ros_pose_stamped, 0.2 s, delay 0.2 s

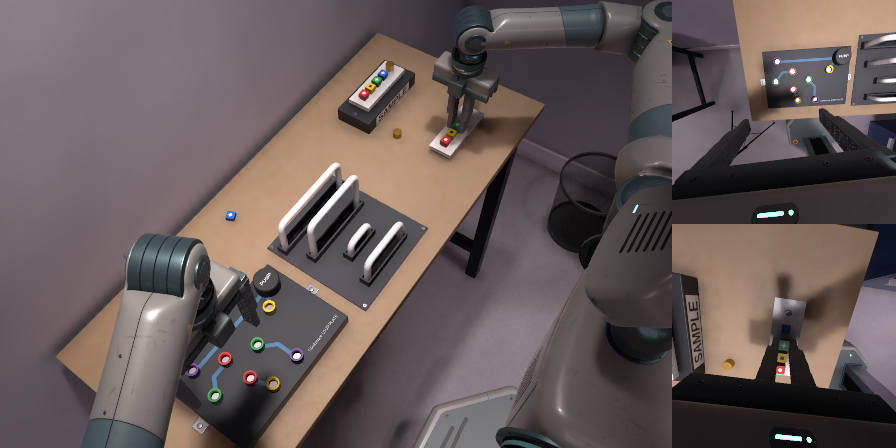R 474 -516 41, 0 0 -100, -100 9 0, 18. L 511 237 265, 0 0 -100, 0 -100 0, 128. Base. Camera 179 386 1065, 32 -44 -84, -85 -52 -6
right_pose: {position: {x: 0.4743, y: -0.5156, z: 0.0409}, orientation: {x: -0.675, y: 0.738, z: 0.001, w: 0.001}}
right_gripper: {position: 0.0179}
left_pose: {position: {x: 0.5110, y: 0.2369, z: 0.2653}, orientation: {x: -1.000, y: 0.000, z: 0.001, w: 0.000}}
left_gripper: {position: 0.1280}
base: {forward: 0.0000, left: 0.0000, turn_left: 0.000}

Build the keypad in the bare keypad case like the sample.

right_pose: {position: {x: 0.4736, y: -0.5151, z: 0.0291}, orientation: {x: -0.675, y: 0.738, z: 0.002, w: 0.000}}
right_gripper: {position: 0.0009}
left_pose: {position: {x: 0.5107, y: 0.2377, z: 0.2653}, orientation: {x: -1.000, y: 0.000, z: 0.001, w: 0.000}}
base: {forward: 0.0000, left: 0.0001, turn_left: 0.000}
